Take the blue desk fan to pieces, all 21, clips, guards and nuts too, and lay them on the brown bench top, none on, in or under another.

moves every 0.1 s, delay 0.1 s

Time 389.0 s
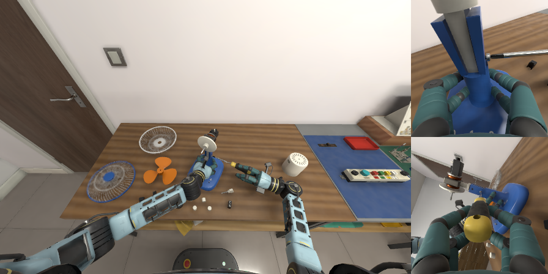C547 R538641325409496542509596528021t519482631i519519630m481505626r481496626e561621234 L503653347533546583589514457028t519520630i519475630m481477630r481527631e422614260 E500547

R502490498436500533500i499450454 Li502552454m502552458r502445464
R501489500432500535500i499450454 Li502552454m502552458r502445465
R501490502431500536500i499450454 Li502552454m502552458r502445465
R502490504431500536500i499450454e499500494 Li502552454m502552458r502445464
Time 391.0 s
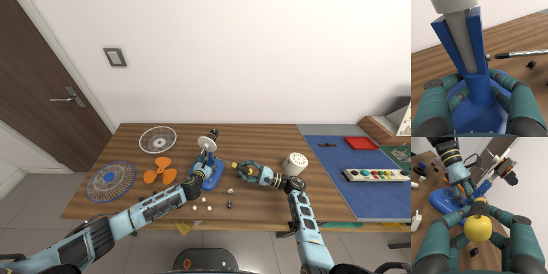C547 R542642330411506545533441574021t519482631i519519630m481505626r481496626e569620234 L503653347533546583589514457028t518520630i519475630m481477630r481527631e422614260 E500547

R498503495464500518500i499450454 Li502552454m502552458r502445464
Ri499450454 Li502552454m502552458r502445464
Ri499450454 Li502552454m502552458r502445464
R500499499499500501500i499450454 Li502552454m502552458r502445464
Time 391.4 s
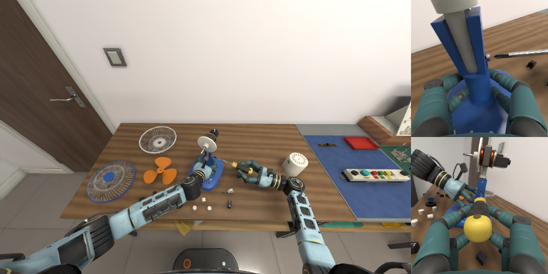C547 R541643329410505543541484590021t519482631i519519630m481505626r481496626e571620234 L503653346533546583589514457028t518520630i519475630m481477630r481527631e422613260 E500547

Ri499450454 Li502552454m502552458r502445464
Ri499450454 Li502552454m502552458r502445464
Ri499450454 Li502552454m502552458r502445464
Ri499450454 Li502552454m502552458r502445464
Ri499450454 Li502552454m502552458r502445464
Ri499450454 Li502552454m502552458r502445464
Ri499450454 Li502552454m502552458r502445464
Ri499450454 Li502552454m502552458r502445464
Ri499450454 Li502552454m502552458r502445464
R499500499i499450454 Li502552454m502552458r502445464
R498500500i499450454 Li502552454m502552458r502445464
R497500501i499450454 Li502552454m502552458r502445464
R495500502i499450454 Li502552454m502552458r502445464
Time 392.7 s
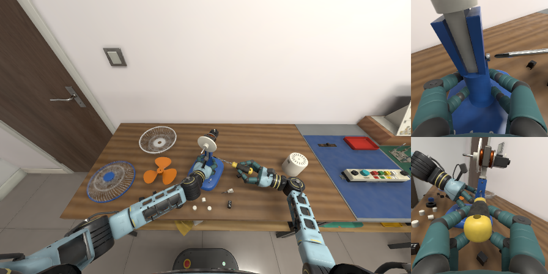C547 R541643329410505543541484590021t519482631i519519630m481505626r481496626e571620235 L503653347533546583589514457028t518520630i519475630m481477630r481527631e422613260 E500547

R495500502i499450454 Li502552454m502552458r502445464
R494499502i499450454 Li502552454m502552458r502445464
R495499502503500498500i499450454 Li502552454m502552458r502445464
R497497504521500488500i499450455 Li502552454m502552458r502445464
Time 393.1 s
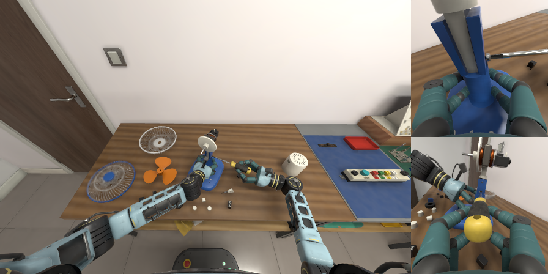C547 R539644330410505543541484590021t519482631i519519630m481505626r481496626e570620235 L503653347533546583589514457028t518520630i519475630m481477630r481527631e422613260 E500547

R499496506542500478500i499450455 Li502552453m502552458r502445464
R500493507559500470500i499450455e494501500 Li502552453m502552458r502445464
R500491506566500466500i499450455e492502498 Li502552453m502552458r502445464
R500490505568500464500i499450455e490502496 Li502552453m502552458r502445464
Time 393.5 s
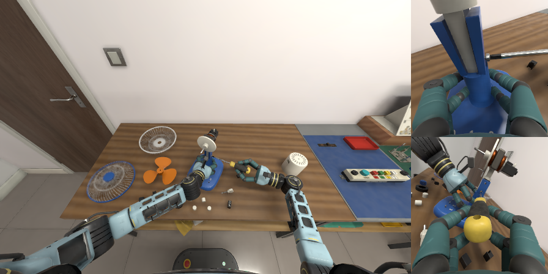C547 R539643331410506544537455581021t519482631i519519630m481505626r481496626e569620235 L502653347533546583589514457028t518519630i519475630m481477630r481527631e421613261 E500547

R499489503568500464500i499450455e490502494 Li502552453m502552458r502445464
R498489501568500464500i499450455e490502493 Li502552453m502552458r502445464
R497489498569500465500i499450455e489502492 Li502552453m502552458r502445464
R496490496569500465500i499450455e488502492 Li502552453m502552458r502445464
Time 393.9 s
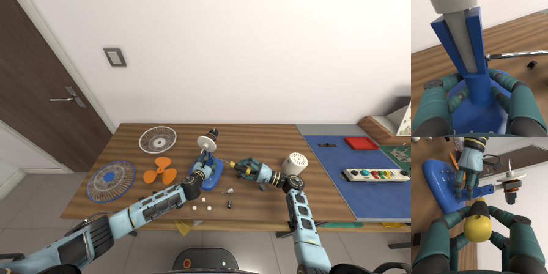C547 R540640333413507549505403523021t519482631i519519630m481505626r481496626e567621233 L502653347533546583589514457028t518519630i519475630m481477630r481527631e421613261 E500547

R495491495569500465500i499450455e488501492 Li502552453m502552458r502445464
R494492493568501465500i499450455e488501492 Li502552453m502552458r502445464
R493494492568501465500i499450455e488501494 Li502552453m502552458r502445464
R493496491569501465500i499450455e489501495 Li502552453m502552458r502445464
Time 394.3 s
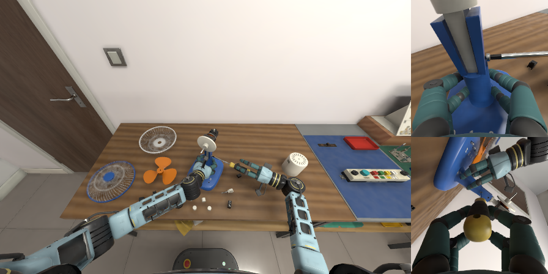C547 R539636331415502552463428442021t519482631i519519630m481505626r481496626e563621231 L502653347533546583589514457028t518519630i519475630m481477630r481527631e422613261 E500547

R493498491569500464500i499450455e490501498 Li502552453m502552458r502445464
R493501491569500465500i499450455e492500500 Li502552453m502552458r502445464
R493503491569500465500i499450455e493500502 Li502552453m502552458r502445464
R494505492569500465500i499450455e495500504 Li502552453m502552458r502445464
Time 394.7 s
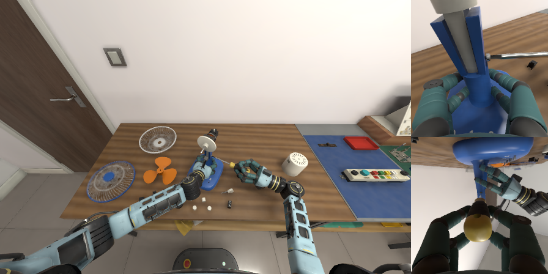C547 R538635328414496552448507415021t519482631i519519630m481505626r481496626e560621229 L502653347533546583589514457028t518519630i519475630m481477630r481527631e422613261 E500547

R494506494569500465500i499450455e497500506 Li502552453m502552458r502445464
R495508495569500465500i499450455e499500508 Li502552453m502552458r502445464
R496509497568500465500i499450455e501500510 Li502552453m502552458r502445464
R497510499568500465500i499450455e503500511 Li502552453m502552458r502445464
